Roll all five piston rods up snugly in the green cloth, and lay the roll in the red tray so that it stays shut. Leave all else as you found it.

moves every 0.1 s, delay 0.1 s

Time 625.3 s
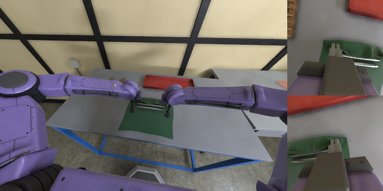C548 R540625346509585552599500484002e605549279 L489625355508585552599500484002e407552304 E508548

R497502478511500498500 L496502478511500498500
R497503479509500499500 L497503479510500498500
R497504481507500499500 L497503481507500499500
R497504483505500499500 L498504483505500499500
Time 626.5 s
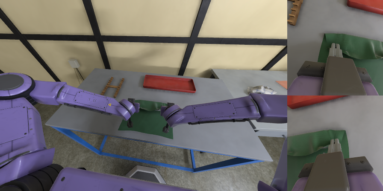C548 R538627334511574566599500484002e605548278 L487627343511574566599500484002e404553302 E508548

R505500497500500500515 L494500499499500500515
R505500491495500501500 L492499493495500500500
R503499484490500502505 L491498486490500501505
R500498474484500503500e510496489 L491498476484500503500e489495491
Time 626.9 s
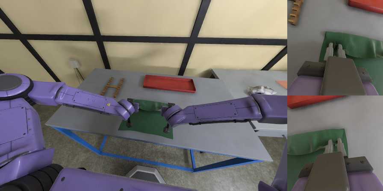C548 R540627334511575565599500484017e606548277 L486627342511575565599500484017e402553301 E508548

R498498467479500504500e509496489 L490499468479500504500
R497500461476500504500e509496490 L490500462476500504500
R495501457474500504500e506496492 L489501459474500504500
R494502455473500504500e504497494 L490502457473500504500
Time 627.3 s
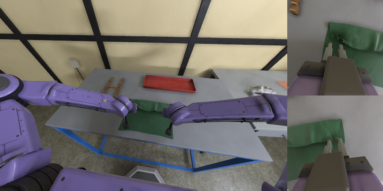C548 R539626325508586550599500484022e609546274 L483626334508586550599500484022e399552298 E508548

R492502454473500504503e503498496 L489503455473500504503
R492502453473500504500e502500497 L489503454473500504500
R492502453473500504500e502501499 L489502454473500504500
R492502452473500504500e502503500 L490501454472500504500
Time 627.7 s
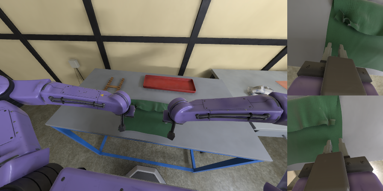C548 R537627311504597525599500484025e610546273 L479627321504597525599500484025e397551296 E508548

R492503453473500504500 L490502455473500505500
R493507459476500504500 L491506460476500504500
R494510467480500503500 L492510467480500503500
R496513478487500502500 L495514479487500502500
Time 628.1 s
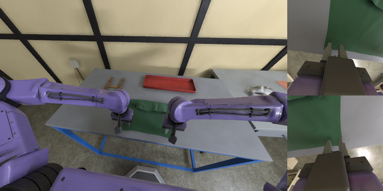C548 R535628297500600498599500484025e611547273 L476628308500600498599500484025e397550295 E508548

R498514488 L497514488
R499511494 L499511495
hold
hold
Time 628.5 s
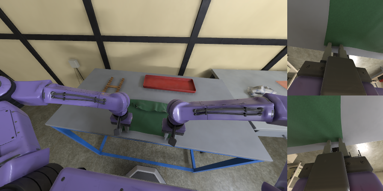C548 R534632292498599487599500484025e610549274 L475632302498599487599500484025e397552296 E508548

hold
hold
hold
R499502500499500500492 L501503500499500500492
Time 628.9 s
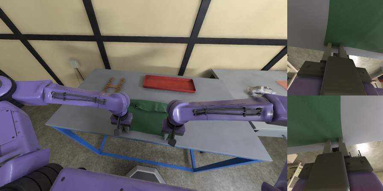C548 R534632292498599487599500484025e610549275 L475632302498599487599500484025e397552297 E508548

R497502501499500500490 L503503500499500500490
R496502501499500500490 L504503499499500500490
R495502501500500500492 L504503499500500500492
R495502502 L505503499
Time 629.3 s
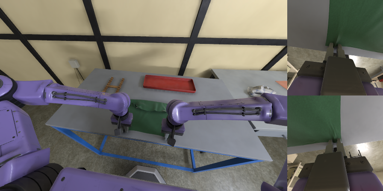C548 R533632292498599486599500484015e609548275 L476632302498599487599500484015e398551297 E508548

R495502502500500500493e497504505 L505503499500500500495
R495502502 L505503499
R495502501500500500495 L505502499
L504502500
